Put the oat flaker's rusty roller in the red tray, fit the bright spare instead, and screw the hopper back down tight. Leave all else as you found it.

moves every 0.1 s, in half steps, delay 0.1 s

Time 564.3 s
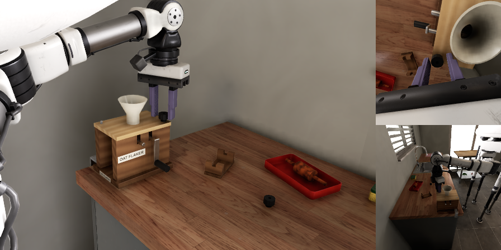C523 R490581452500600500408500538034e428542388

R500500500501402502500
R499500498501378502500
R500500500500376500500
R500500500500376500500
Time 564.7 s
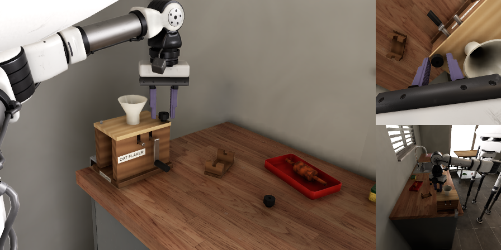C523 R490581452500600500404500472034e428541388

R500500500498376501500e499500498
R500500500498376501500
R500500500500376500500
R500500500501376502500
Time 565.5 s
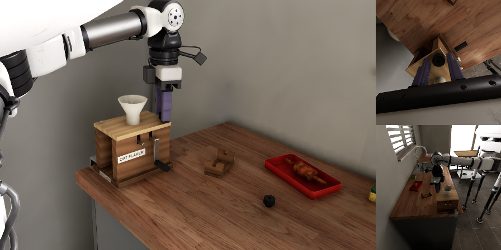C523 R490581452500600500548500412034e428538387

R502500499499376502500
R500500500499376502500
R500498500500376500500
R500498500500376500500
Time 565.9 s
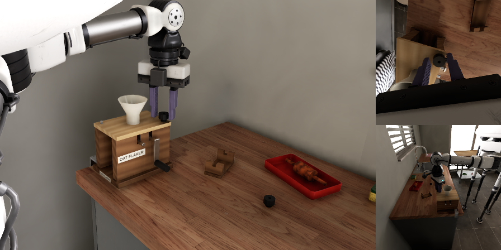C523 R490581452500600500598500482034e428535386

R500500500501378502500
R501500502501378502500
R502500499500376500500
R500500500498376501500
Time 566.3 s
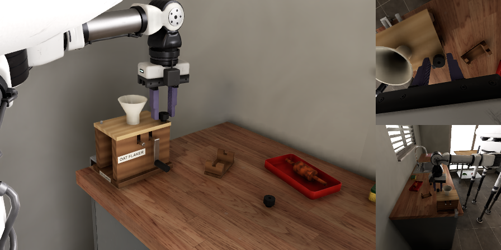C523 R490581452500600500576500565034e428532385

R500500500498376501500e503490497
R500500500501376502500
R500500500501382502500
R500498500500412500500
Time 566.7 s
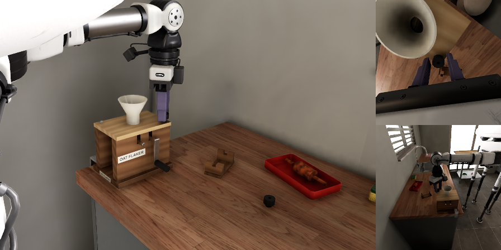C523 R490581452500600500497500600034e429529384

R500500500500446500466
R500500500498474501500
R500500500500490500500
R500500500500498500500
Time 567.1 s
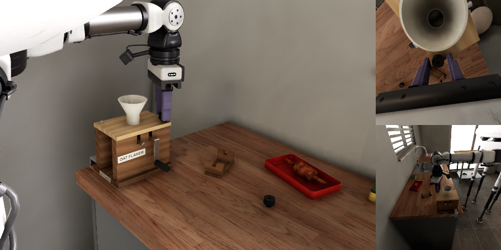C523 R490581452500600500463500593028e430527384

hold
hold
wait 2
R498500501500548500500
R498500501500598500500
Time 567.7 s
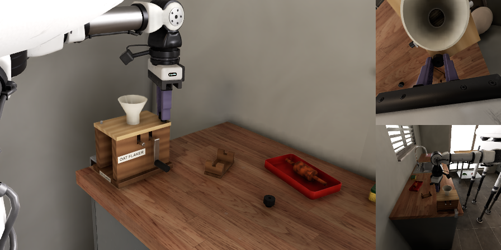C523 R490581452500600500462500593022e430527384

R498502501502622499500
R498502501501624498500
R498502501501624498500
R498502501501624498500
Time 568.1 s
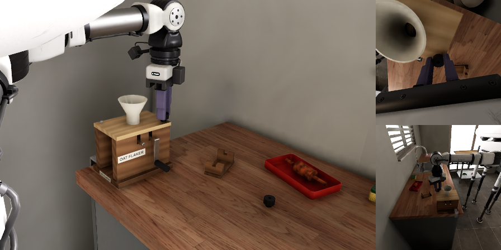C523 R490581452499600500538500592022e429530385

R498502501499624498500
R498502499499624498500
R498502499499624496500
R498502499499624496500
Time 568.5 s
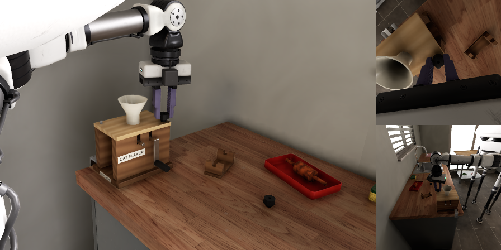C523 R490581452499600500596501528022e429533386

R496502499499624496500
R496502499497624497500
R496502499497624497500
R496502499497624497500
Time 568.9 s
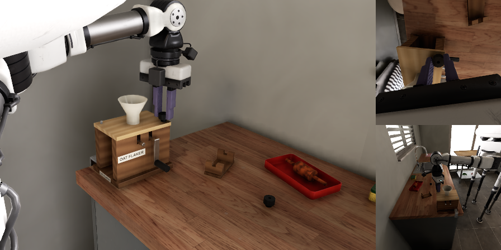C523 R490581452499600501582502443022e428536386

R496502499497624497500
R496502499495622497500
R496502499496622499500
R496502499496624499500
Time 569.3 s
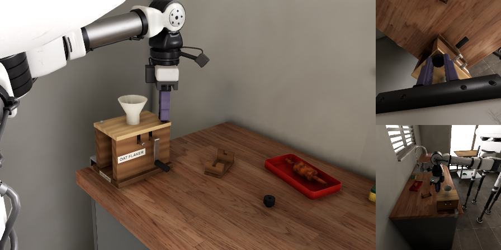C523 R490581452500600502507502400022e428538387

R494502500496624499500
R494502500496624501500
R494502502496624501500
R494502502496624501500
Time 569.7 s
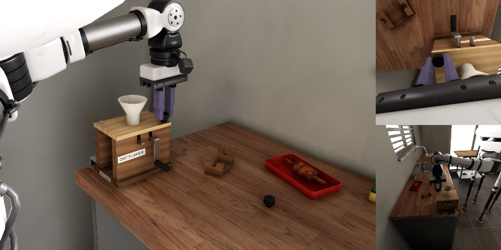C523 R490581452501600502427501432022e427540387

R494502502498624501500
R496502501498618501500
R496502501499588502500
R496502501499554502512
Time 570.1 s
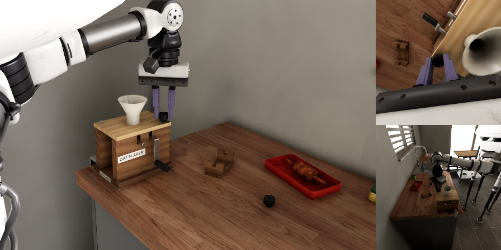C523 R490581451501600501401501514022e428542388

R496502501499526502500
hold
hold
hold
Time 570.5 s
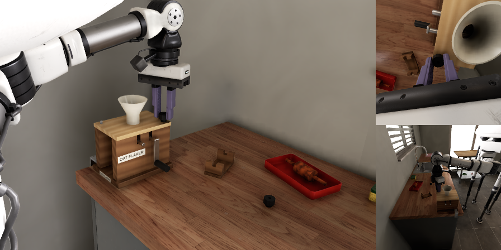C523 R490581452500600500408500538028e428542388

R500500500500500500500
hold
hold
hold
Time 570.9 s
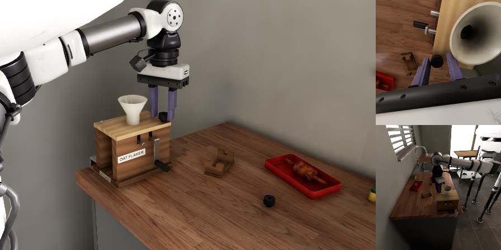C523 R490581452500600500408500538034e428542388

R502500499500450500500
R502500499498402501500
R500500500499378502500
R500500500501376502500
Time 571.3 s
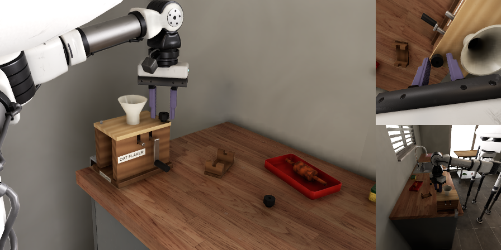C523 R490581452500600500400500495034e428542388

R500500500501376502500
R500498500500376500500
R500500500500376500500
R500500500500376500500e498500499
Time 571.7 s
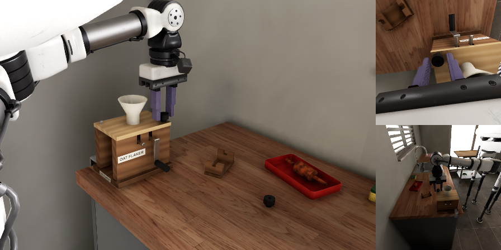C523 R490581452500600500442500419034e428540387

R500500500500376500500
R500500500498376501500
R500500500498376501500
R500500500501376502500
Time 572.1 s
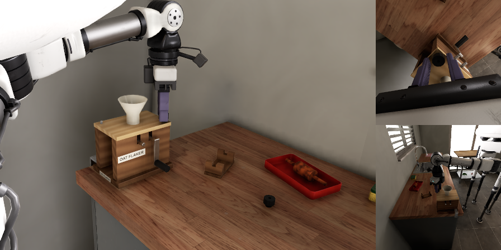C523 R490581452500600500527500404034e428539387

R500500500501376502500
R500500500500376500500
R500500500500376500500
R500500500499376502500
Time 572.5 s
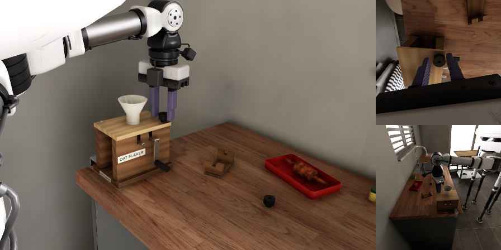C523 R490581452500600500592500461034e428537386

R502498499499378502500
R502500499500378500500
R500500500500376500500
R498500501501376502500
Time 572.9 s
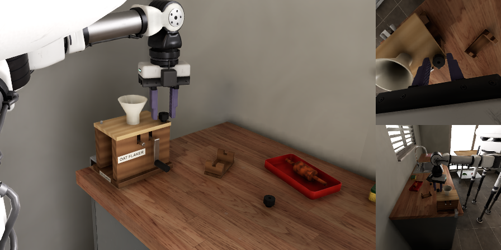C523 R490581452500600500589500546034e428534386

R500500500501376502500
R502500499500376500500
R500498500500376500500
R500500500498382501500
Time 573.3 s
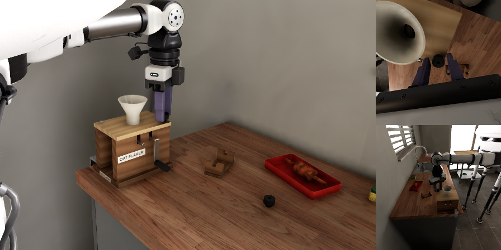C523 R490581452500600500519500598034e429530385

R500500500498412501500
R500500500500446500466
R500500500500474500500
R500500500500490500500
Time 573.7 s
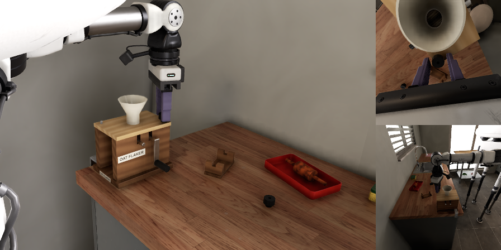C523 R490581452500600500464500593031e429528384

hold
hold
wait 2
R501500502500550500500
R501500502500598500500
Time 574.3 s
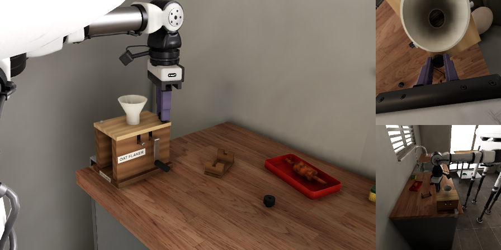C523 R490581451500600500465500594022e429527384

R500500500502622499500
R500500500502624499500
R500500500501626498500
R500500500501626498500
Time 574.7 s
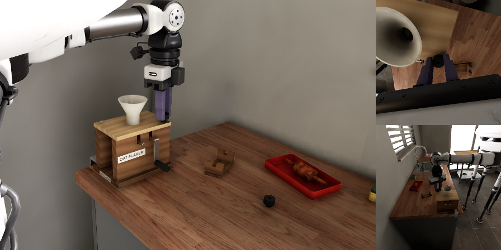C523 R490581452499600500548501588022e429530385

R499500498501624498500
R498500499499624498500
R498500499499624496500
R498502499499624496500
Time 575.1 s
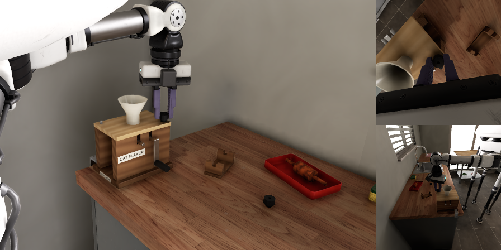C523 R490581452499600500598501518022e429533386

R498502499499624496500
R497502497499626496500
R495502497497626497500
R495502497497624497500
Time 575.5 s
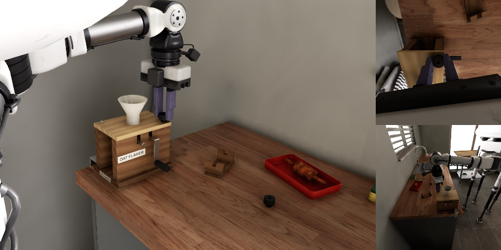C523 R490581452499600501575502434022e429536386

R496502499497624497500
R494502500497624497500
R494502500496624499500
R494502500496624499500
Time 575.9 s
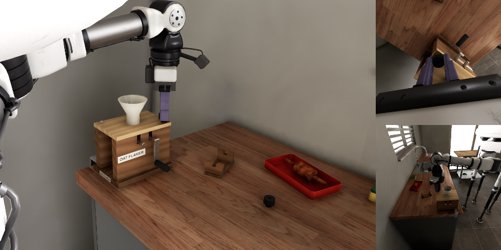C523 R491581452500600502496502400022e428538387

R494502500496624499500
R494502500496624499500
R494502502498624501500
R494502502498624501500
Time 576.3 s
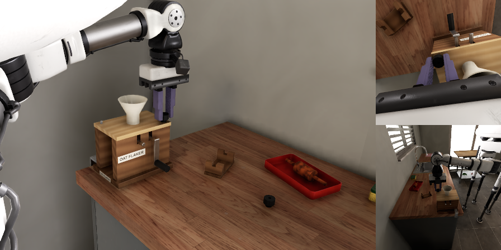C523 R491581451500600501420501441022e428540387

R494502502498624501500
R494502502498618501500
R495502504498588501500
R495502504498554501512
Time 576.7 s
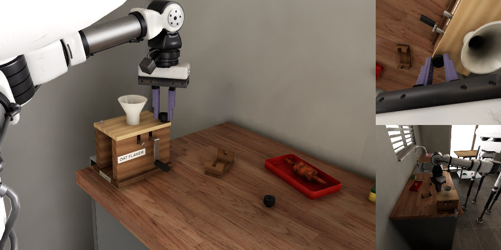C523 R490581451500600501402500521022e428542388

R497502503498528501500
hold
hold
hold
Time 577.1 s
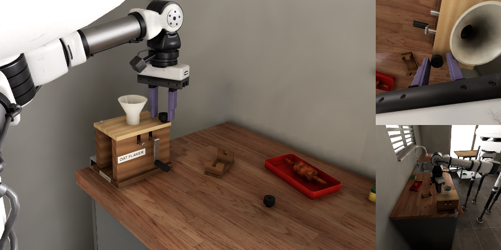C523 R490582452500600500408500538034e428542388

hold
hold
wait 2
R500500500500454500500
R500500500501408502500
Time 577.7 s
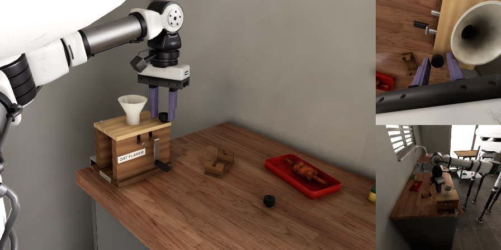C523 R490582452500600500408500538034e428542388

R498500501501388502500
R500500500500386500500
R500500500500384500500
R500498500500384500500
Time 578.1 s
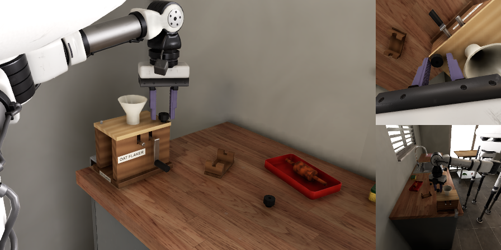C523 R490582452500600500409500458034e428541387

R500498500500384500500e498502501
R500500500498384501500
R500502500498386501500
R500500500501386502500
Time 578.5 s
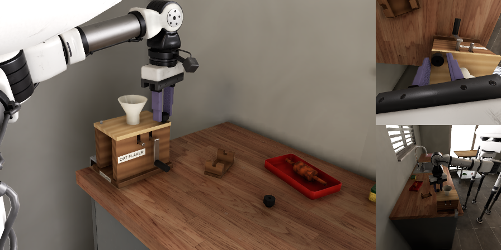C523 R490582452500600500461500408034e428541387

R500500500501384502500
R502500499500384500500
R502500499500384500500
R500500500498386501500
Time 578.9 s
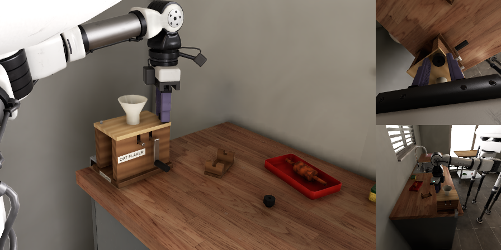C523 R490582452500600500542500409034e428539387

R500500500498386501500
R500500500501384502500
R500500500501384502500
R500500500500384500500
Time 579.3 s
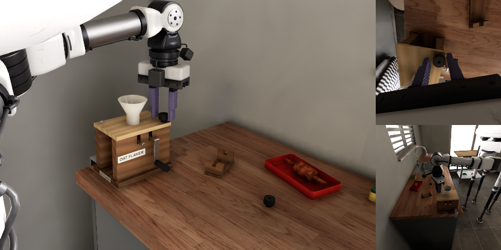C523 R490582452500600500595500469034e428537386

R500498500500386500500
R500500500499386502500
R500500500498384501500
R500500500500390500500
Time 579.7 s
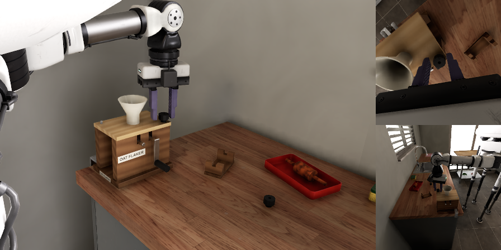C523 R490582452500600500587500549034e428534386

R500498500500416500500
R500500500501448502466
R500502500501474502500
R500500500500490500500
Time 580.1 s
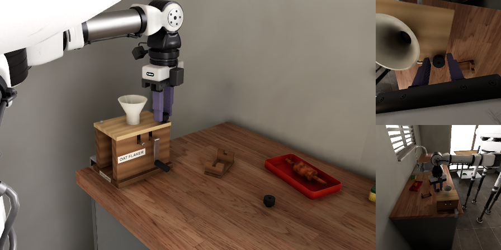C523 R490582452500600500542500591034e428532385

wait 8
R499496498
hold
hold
R499496498499550498500
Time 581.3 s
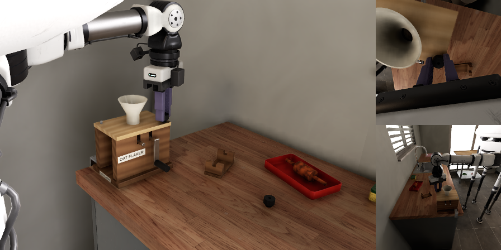C523 R490582452500600500538500592022e428531385

R499496498499600498500
R499496498499622498500
R499496498499624498500
R498496499499626498500
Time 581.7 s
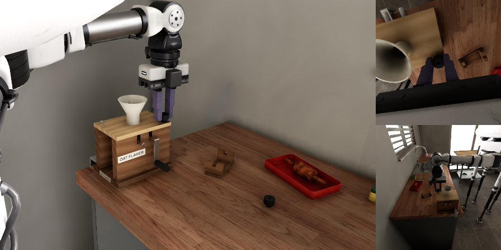C523 R490582452499600500587500549022e428534386

R497496497499626498500
R497496497499626498500
R495496497499626498500
R495496497499624498500
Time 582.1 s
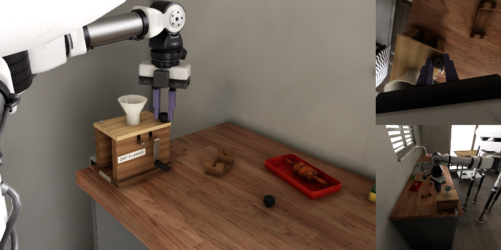C523 R490582452499600501596501473022e428536386

R495496497498624499500
R493496498498626499500
R493496498498626499500
R493496498498624499500
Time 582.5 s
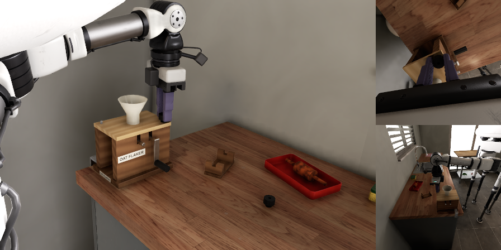C523 R491582452499600501539501408022e428538387

R492496500498624499500
R492496500498626499500
R492496500498626499500
R492496502498626499500
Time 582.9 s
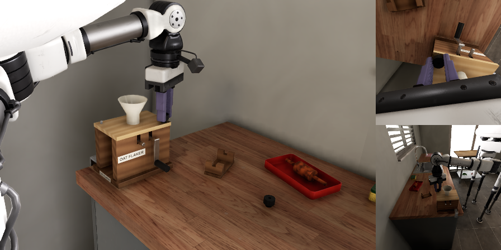C523 R491582451500600501453501412022e428540387

R492496502498620499500
R492496502498594501500
R492496502500562500500
R495496504500534500500
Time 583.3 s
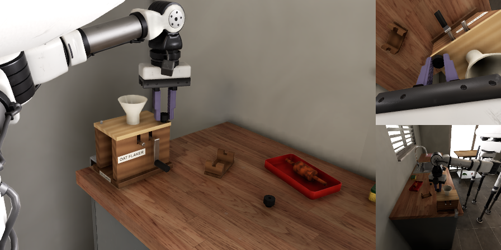C523 R490582451500600500405500470022e428542388

hold
hold
R495496504500508500512
hold
